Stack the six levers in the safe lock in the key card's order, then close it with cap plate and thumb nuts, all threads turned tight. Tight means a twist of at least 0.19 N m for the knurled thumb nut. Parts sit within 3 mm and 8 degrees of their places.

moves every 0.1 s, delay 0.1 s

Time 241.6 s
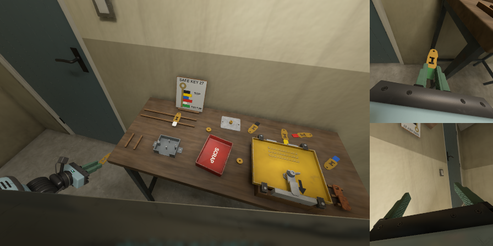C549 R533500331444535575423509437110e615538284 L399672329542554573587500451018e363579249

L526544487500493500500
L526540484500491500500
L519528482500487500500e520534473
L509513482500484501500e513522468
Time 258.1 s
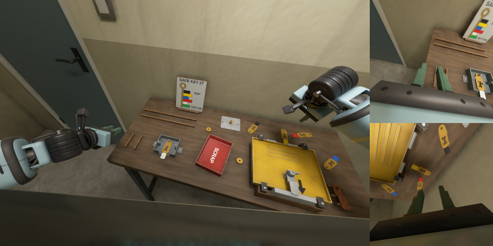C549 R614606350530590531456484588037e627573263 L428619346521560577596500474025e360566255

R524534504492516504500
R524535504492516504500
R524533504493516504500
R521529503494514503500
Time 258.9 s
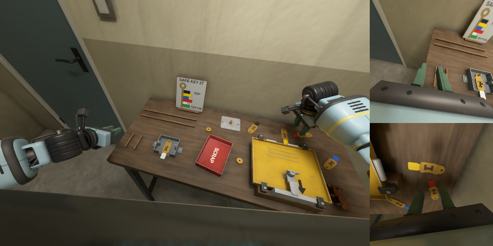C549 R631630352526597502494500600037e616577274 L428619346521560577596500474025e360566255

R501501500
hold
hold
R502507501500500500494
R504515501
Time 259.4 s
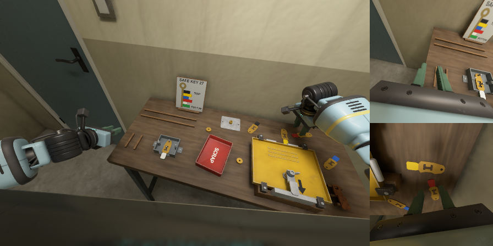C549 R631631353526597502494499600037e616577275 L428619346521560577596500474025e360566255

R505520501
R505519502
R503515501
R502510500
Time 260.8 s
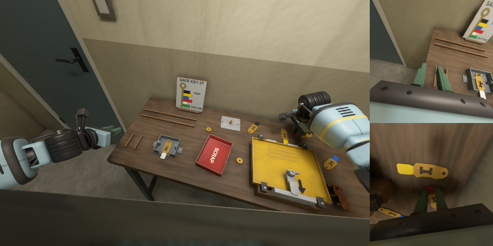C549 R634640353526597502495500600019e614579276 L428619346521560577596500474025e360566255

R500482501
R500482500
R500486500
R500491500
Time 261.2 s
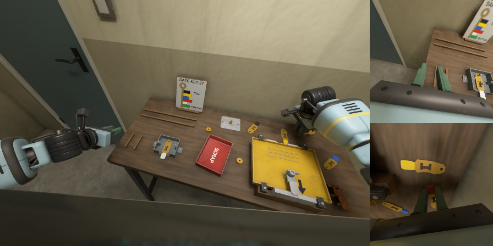C549 R634633353526597502495499600019e616577275 L428619346521560577596500474025e360566255

hold
R500498500
hold
hold
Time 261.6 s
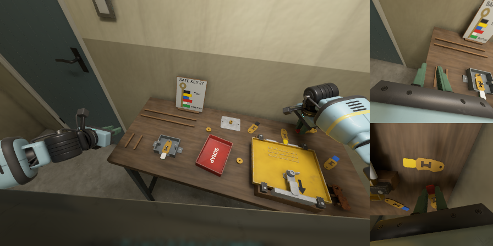C549 R634632353526597502495500600019e616576275 L428619346521560577596500474025e360566255

R495491499500499500500
R489480498500497500500
R480471496500495500500
R470468495499493500500
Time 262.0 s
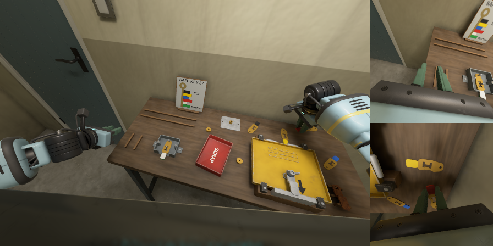C549 R630626352526597503491499600019e618575273 L428619346521560577596500474025e360566255

R460477493499491500500
R452490492500489500500
R449499490499488500500
R449502490499488501500
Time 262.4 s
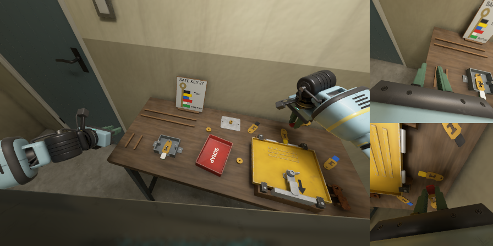C549 R612618349526596507477500597019e618577273 L428619346521560577596500474025e360566255

R448504491500488501500e493505504
R448503491500489500500e493500507
R448503491499489500500e490501509
R448504491499488501500e489499511
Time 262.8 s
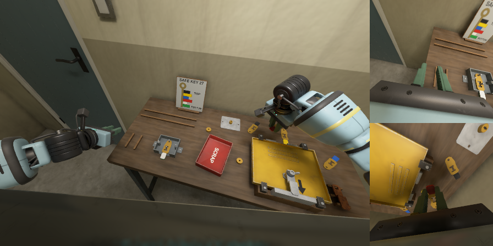C549 R589619345524596511460500592019e614578275 L428619346521560577596500474025e360566255

R448503490500488501500e487499512
R449502490500488500500e485498514
R449504490500488500500e482497516
R448503491500488500500
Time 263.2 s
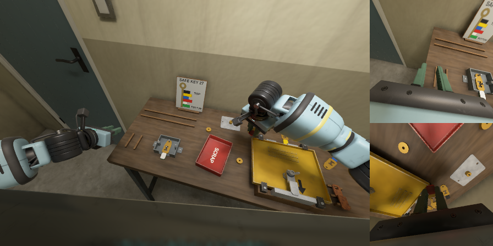C549 R566620341522597514443500583019e608577282 L428619346521560577596500474025e360566255

R449503491499488501500e476499516
R449503491499488501500e475495517
R449503491500488500500e472498516
R448503490500488500500e468503515
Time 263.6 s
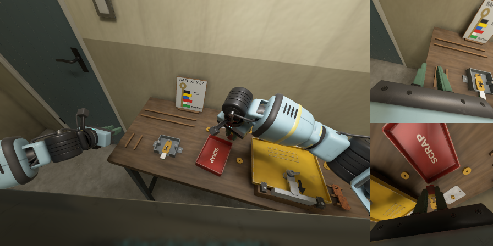C549 R543622338518597518429501571019e596577289 L428619347521560577596500474025e360566255

R448503490500488500500
R449502491500488500500
R448503491500488501500
R448503490500488501500
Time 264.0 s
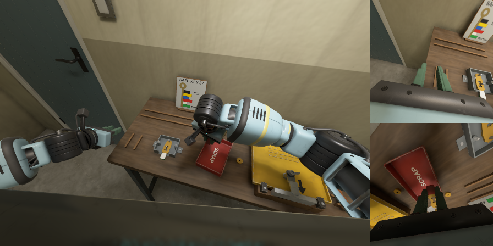C549 R520623333515597520417501556019e580578294 L428619346521560577596500474025e360566255

R448503490500488500500
R449503491500489500500
R449503490500489500500
R450503490501488501500
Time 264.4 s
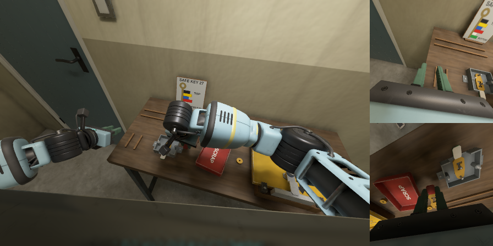C549 R497625329511597522409501541019e562578296 L428619346521560577596500474025e360566255

R457505492501490501500
R466507494500492500500
R480510496
R492511498500498501500
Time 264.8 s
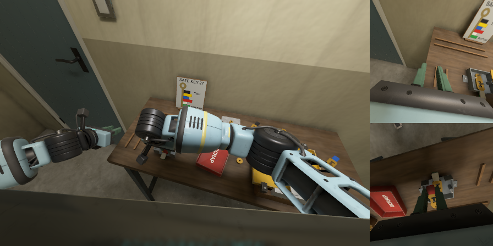C549 R479628326508597524404501528019e549578295 L428619346521560577596500474025e360566255

R499508500
hold
hold
hold
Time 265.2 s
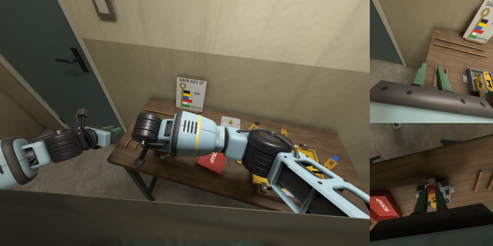C549 R478630326507597524404501527019e549579295 L428619346521560577596500474025e360566255

R499503501500501500500
R499507503
R499507503
R499505501
R499504500
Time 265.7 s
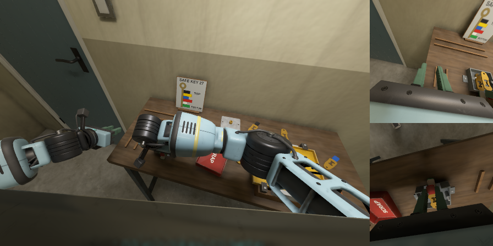C549 R478633327507597524404501528019e548580294 L428619346521560577596500474025e360566255

R500504500
R500504500
R501505500
R500505500
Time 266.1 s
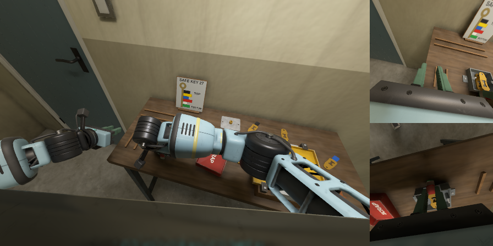C549 R478635327507597524404500528019e548581294 L428619346521560577596500474025e360566255

R500505500
R500505500
R500505500
R500504500
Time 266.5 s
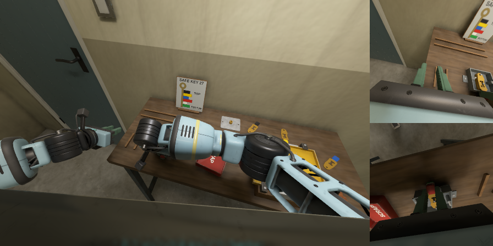C549 R478637327507597524404501528019e548582293 L428619346521560577596500474025e360566255

R500502500
R500501500
hold
hold
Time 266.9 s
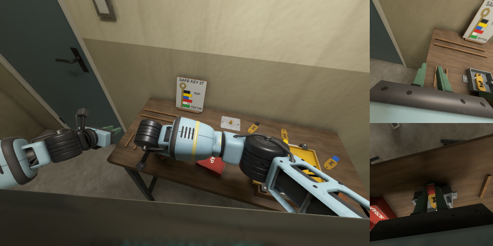C549 R478638327507597524404501528019e548582293 L428619346521560577596500474025e360566255

hold
R500500500500501500510
R500500500500501500507
hold
hold
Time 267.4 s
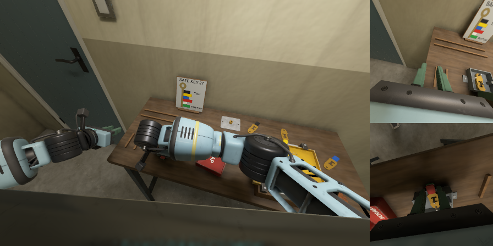C549 R478638327507597524404500528026e548582293 L428619346521560577596500474025e360566255

hold
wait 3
R498492492
R499483487500498500500
R513478496498493501500
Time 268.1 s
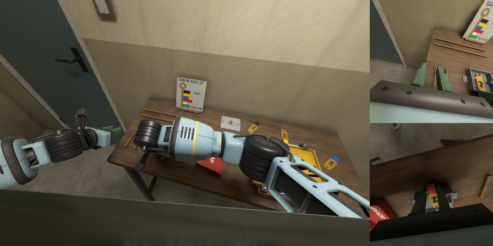C549 R477636324507597524404500528026e549581293 L428619346521560577596500474025e360566255

R531479509495488501511
R541479517494485502500
R544480520495484503500
R544479519496483503500
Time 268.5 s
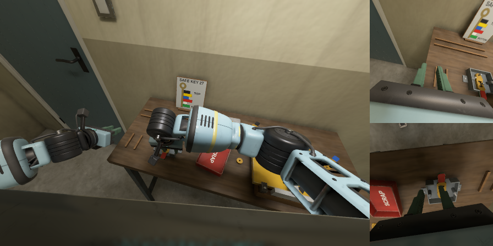C549 R491626328501598519400499510037e567576297 L428619346521560577596500474025e360566255

R545479516497483503500
R546481514498483503500
R548482514499482503500
R549485512499482503500
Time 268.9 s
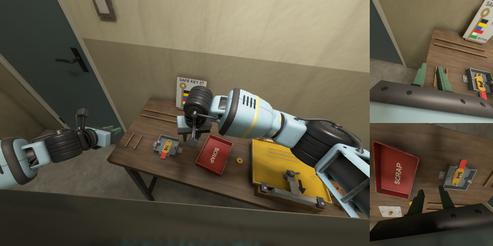C549 R511617335492599514402494483037e588571295 L428619346521560577596500474025e360566255

R550488510499483502500
R551490509500483502500
R552493509501482502500
R553498508501483501500
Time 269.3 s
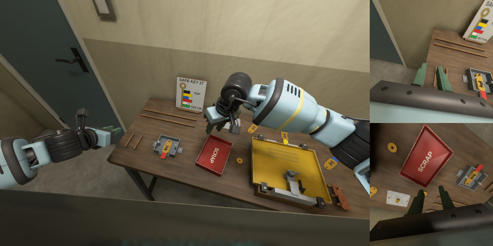C549 R534612340485598511410491457037e606567287 L428619346521560577596500474025e360566255

R552501506501484501500
R553503506501484501500
R553504506502484500500
R553505506503484499500
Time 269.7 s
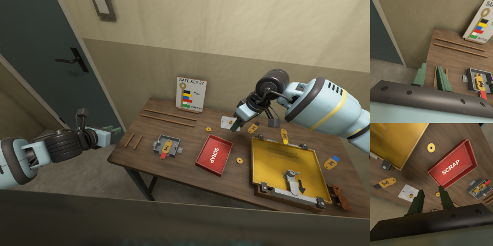C549 R558612343481598508423490436037e618565278 L428619346521560577596500474025e360566255

R554506506503483498500
R554506506503483498500
R554505506504483498500
R553503507505483497500
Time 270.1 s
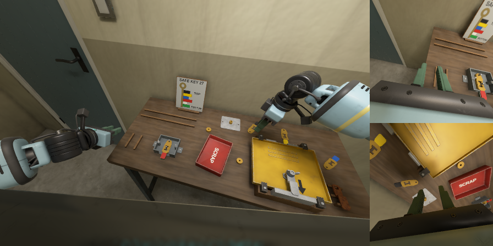C549 R582615345481598508442495419037e626563270 L428619346521560577596500474025e360566255

R552501508505483496500
R553499507505482495500
R552498505505482495500
R551499503504482495500
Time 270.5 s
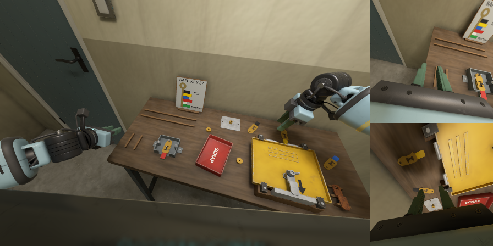C549 R605615348484598511465505406037e630561266 L428619346521560577596500474025e360566255

R549501499503482495500
R549505494502482495500
R548508489501482494500
R547511484500482494500
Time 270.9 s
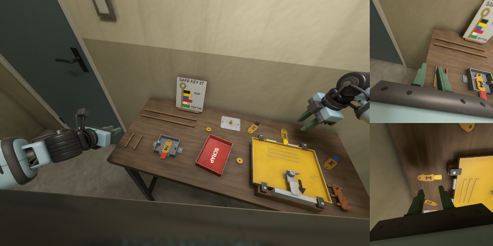C549 R627616346488599511492510401037e632560263 L428619346521560577596500474025e360566255

R544514480499481495500
R539516477499482495500
R535517475498482495500
R531517474497482496500
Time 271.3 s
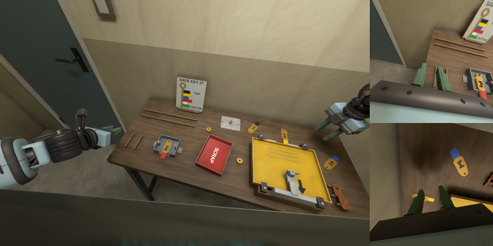C549 R646622337494600507521508403037e635560257 L428619346521560577596500474025e360566255

R527516475497482496500
R522514476497484496500
R517511480498487497500
R511508486498491498500
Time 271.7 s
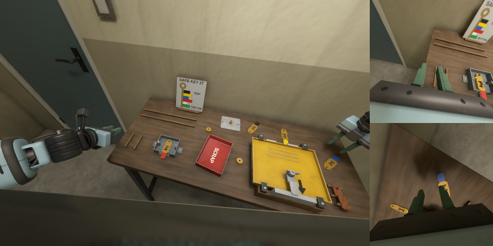C549 R657629326498600502545502411037e638561251 L428619346521560577596500474025e360566255

R507505491498494499500
R504503496
R501501499500499500500
hold
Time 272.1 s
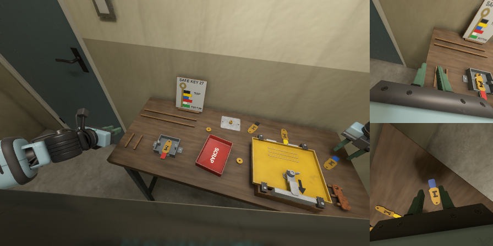C549 R660631323500600500552500415037e638561251 L428619346521560577596500474025e360566255

hold
R502507501500500500494
R504515501500501500500
R505519501
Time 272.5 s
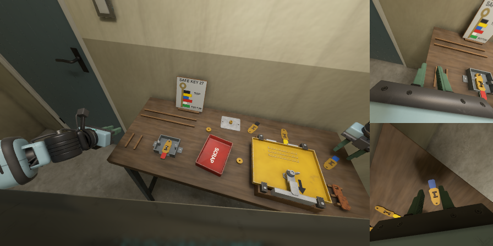C549 R660633323500600500552500415031e637562252 L428619346521560577596500474025e360566255

R504518501
R501515500500500499500
R500510499
R500505499
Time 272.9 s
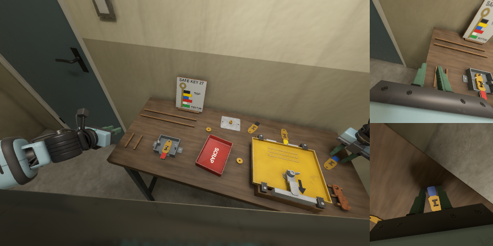C549 R661640323500600500551500414031e636565253 L428619346521560577596500474025e360566255

R500502500
hold
R500501500500500500469
hold
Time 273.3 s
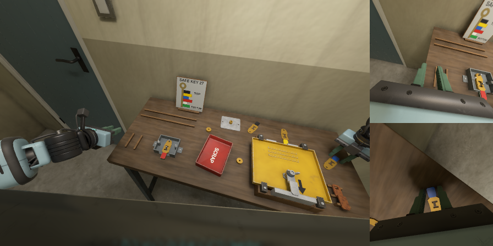C549 R661641323500600500551500414028e636565253 L428619346521560577596500474025e360566255

hold
hold
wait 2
R500494500
R500488500
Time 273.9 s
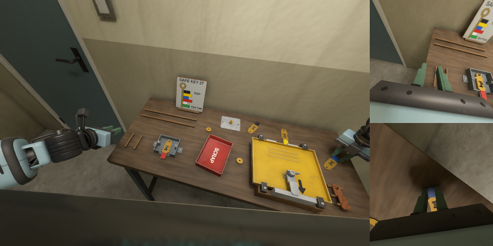C549 R661641323500600500551500414019e636565253 L428619346521560577596500474025e360566255

R500482501
R500482500
R500486500
R500491500
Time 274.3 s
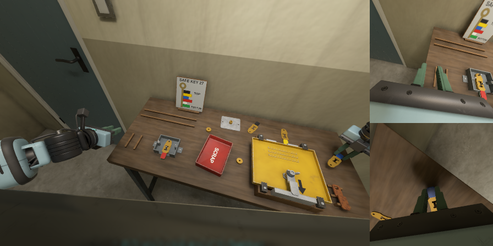C549 R661634323501600500551500414019e637562252 L428619346521560577596500474025e360566255

R501495500
hold
hold
R494489500500502500500 L500491500
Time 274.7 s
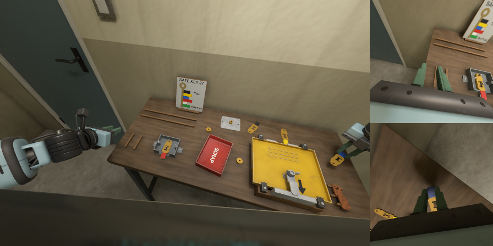C549 R661632323500600500551500414019e638561251 L428619346521560577596500474025e360566255

R488478500500505500500 L500483500
R478469500500508500500 L500482500
R468468500499512501500e505486492 L500487499
R458478501500515501500 L500493500
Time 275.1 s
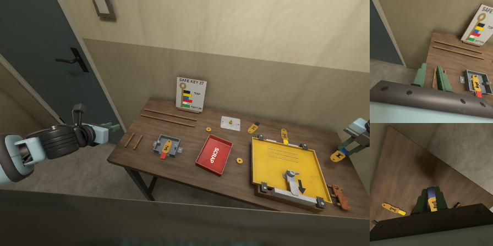C549 R654622323501600500543500410019e640556248 L428612346521560577596500474025e359563255

R452490501500518500500
R450499500499519500500
R450500500500519501500
R449501500500519501500
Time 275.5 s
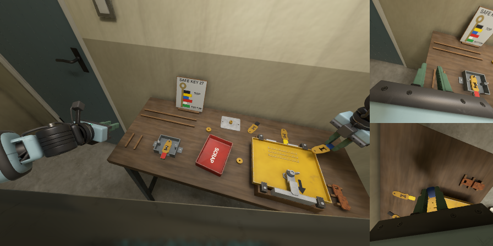C549 R633618323501600500517500402019e640556247 L428611346521560577596500474025e359563255

R449502501500519500500
R450502501500519500500
R450502500500519500500
R450501500500519500500e491505518
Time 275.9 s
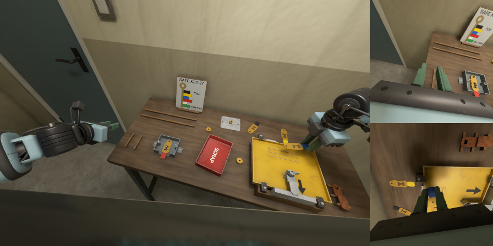C549 R611619324501600500488500401019e637560253 L428611346521560577596500474025e359563255

R451501500500519500500
R451501501500519501500
R450502501500519501500
R449502500500519500500
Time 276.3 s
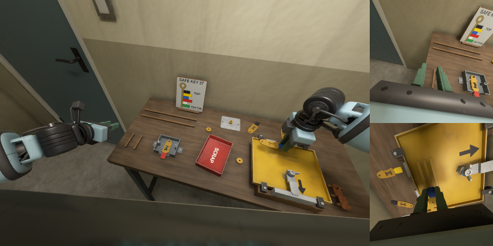C549 R589619324500600500461500408019e631563262 L428611346521560577596500474025e359563255

R450502500500519500500
R450501500500519500500
R450501501500519500500
R450502501500519500500
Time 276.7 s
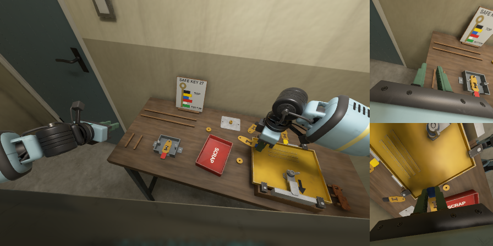C549 R566620324501600500436500423019e621569274 L428611346521560577596500474025e359563255

R451502500500519500500
R451501500501519500500
R450501500501519500500e465507523
R450501500500519500500
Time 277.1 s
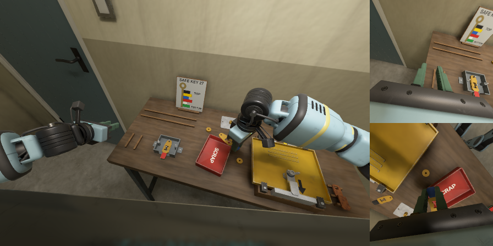C549 R544621324501600500417501445019e606573285 L428611346521560577596500474025e359563255

R450501501500519500500
R449502501500519501500
R450502500501519500500
R450501500501519500500
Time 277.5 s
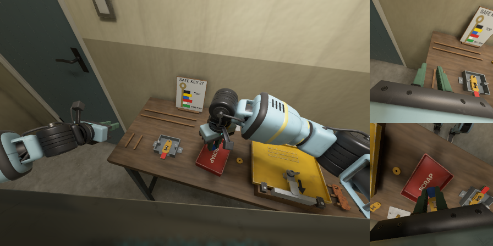C549 R522622325500600500404500471019e588577293 L429611346521560577596500474025e359563255

R450501501501519500500
R450501501500519500500
R450502500500519500500
R450505500501518501500
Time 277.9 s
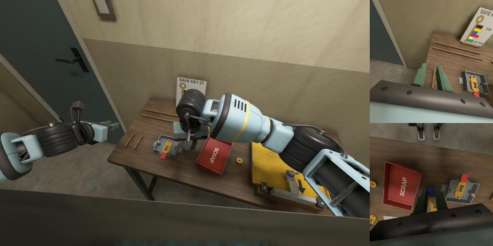C549 R500622325501600499400501500019e567578296 L428611346521560577596500474025e359563255

R452509500501518501500
R460516500500515500500
R470521501501511500500
R483520500501507500500
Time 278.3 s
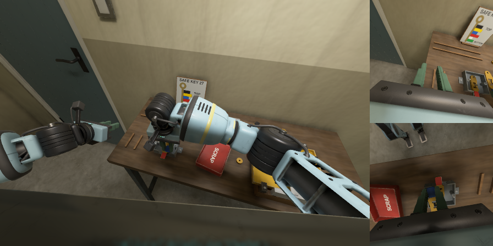C549 R480628325501600499403501525019e549579295 L429611346521560577596500474025e359563255

R493515500
R499508500
hold
hold
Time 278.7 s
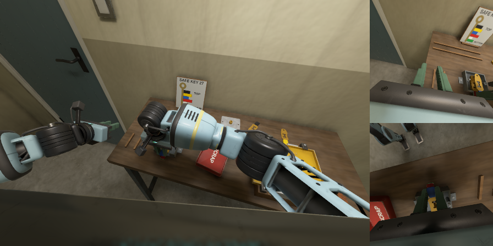C549 R477633325501600500404501529019e547581293 L428611346521560577596500474025e359563255

hold
R500501500499500501500
hold
R501503500
R500504500
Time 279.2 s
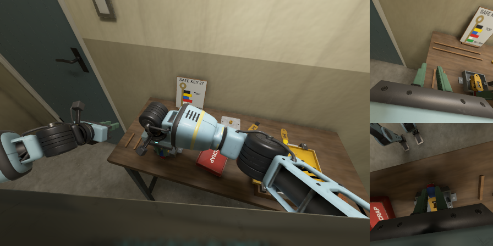C549 R477634325500600499404500529019e547581293 L428611346521560577596500474025e359563255

R500505500
R500505500
R500506500
R500506500
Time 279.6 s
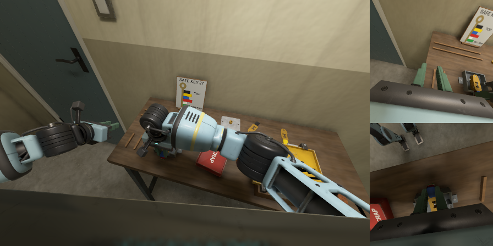C549 R477636325500600499404500529019e547582293 L428611346521560577596500474025e359563255

R500504500
R500503500
hold
hold
